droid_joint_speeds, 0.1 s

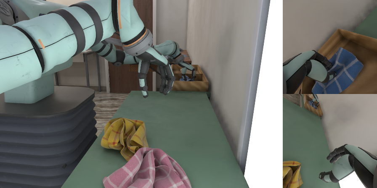R joints 48 66 -28 129 95 -87 48, 443 -175 154, 0 0 -100, 75 66 0, 38, tips 12 14 105, 18 65 105, 3 65 106. L joints 27 51 2 81 72 -78 21, 562 477 24, 1 0 -100, -100 0 -1, 3, tips 14 -33 103, 17 -48 104, 3 -49 104. Torso joints 225. Base. Camera 489 -668 297, -15 95 -29, 99 15 -1

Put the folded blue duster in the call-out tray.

[0.00, 0.00, 0.00, 0.00, 0.00, 0.00, 0.00, 0.53, 0.000, 0.000, 0.000, 0.000, 0.000, 0.000, 0.000, 0.000, 0.000, 0.00, -0.01, 0.00, -0.01, -0.01, 0.02, -0.01, 1.00, 0.000, 0.000, 0.000, 0.000, 0.000, 0.000, 0.000, 0.000, 0.000, 0.000, 0.000, 0.000, 0.00]
